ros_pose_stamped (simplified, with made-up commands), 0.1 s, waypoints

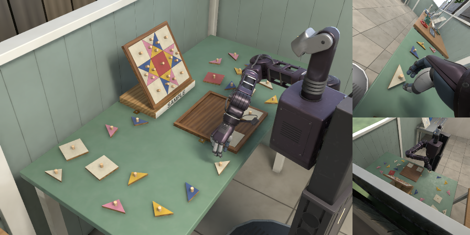R 269 115 62, 0 0 -100, -4 100 0, 23, tips 12 21 105, 20 56 106, 6 57 105, -8 34 55, -18 33 50. Base. Camera -301 928 1011, 55 -55 -63, -70 -71 1
pose: {position: {x: 0.2685, y: 0.1148, z: 0.0616}, orientation: {x: -0.018, y: 1.000, z: -0.002, w: 0.000}}
gripper: {position: 0.0225}
thumb: {thumb_x: 0.0121, thumb_y: 0.0215, thumb_z: 0.1049}
index: {index_x: 0.0198, index_y: 0.0565, index_z: 0.1055}
middle: {middle_x: 0.0055, middle_y: 0.0567, middle_z: 0.1051}
ring: {ring_x: -0.0079, ring_y: 0.0337, ring_z: 0.0553}
little: {little_x: -0.0175, little_y: 0.0329, little_z: 0.0504}
base: {forward: 0.0000, left: 0.0000, turn_left: 0.000}

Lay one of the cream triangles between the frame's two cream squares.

pose: {position: {x: 0.2576, y: 0.1314, z: 0.0471}, orientation: {x: -0.040, y: 0.999, z: -0.002, w: 0.000}}
thumb: {thumb_x: 0.0121, thumb_y: 0.0216, thumb_z: 0.1049}
index: {index_x: 0.0198, index_y: 0.0564, index_z: 0.1055}
middle: {middle_x: 0.0055, middle_y: 0.0569, middle_z: 0.1057}
ring: {ring_x: -0.0080, ring_y: 0.0337, ring_z: 0.0552}
little: {little_x: -0.0173, little_y: 0.0329, little_z: 0.0505}
